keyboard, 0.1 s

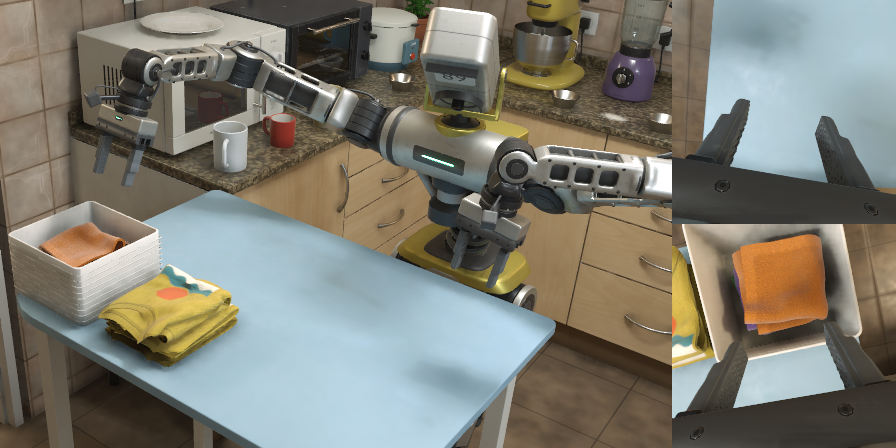R -383 687 1499, -25 93 -29, -81 -3 59, 69. L 280 725 1267, -18 98 0, -81 -15 57, 60. Base. Camera 906, 3 46 89, 100 -6 0

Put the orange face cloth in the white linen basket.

R> d11 r1 w8 z4
